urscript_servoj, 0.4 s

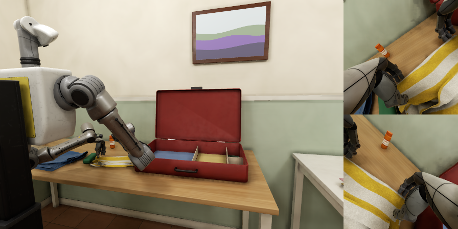R joints 24 25 -44 105 12 -73 39, 611 -101 52, 0 0 -100, 96 29 0, 44, tips 14 21 134, 25 81 135, 7 81 135, -11 82 131. L joints 14 13 -41 110 -11 -90 55, 549 104 52, -2 0 -100, -98 -18 2, 44, tips 14 -21 134, 25 -81 135, 7 -81 135, -12 -82 131. Torso joints 814. Base. Camera -506 -756 509, 95 29 -14, 29 -96 -2
servoj([0.4226, 0.4287, -0.7661, 1.8279, 0.2154, -1.2663, 0.6740]) # right
rq_move(146) # right
set_thumb([0.014, 0.021, 0.134]) # right
set_index([0.025, 0.081, 0.135]) # right
set_middle([0.007, 0.081, 0.135]) # right
set_ring([-0.011, 0.082, 0.131]) # right
servoj([0.2473, 0.2235, -0.7157, 1.9116, -0.1910, -1.5743, 0.9600]) # left
rq_move(146) # left
set_thumb([0.014, -0.021, 0.134]) # left
set_index([0.025, -0.081, 0.135]) # left
set_middle([0.007, -0.081, 0.135]) # left
set_ring([-0.012, -0.082, 0.131]) # left
set_torso([0.814])
set_base([0.000, 0.000, 0.0000])

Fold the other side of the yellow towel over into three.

servoj([0.4338, 0.4278, -0.7717, 1.8014, 0.2241, -1.2370, 0.6616]) # right
servoj([0.2518, 0.2108, -0.7158, 1.8747, -0.2215, -1.5578, 0.9924]) # left
rq_move(145) # left
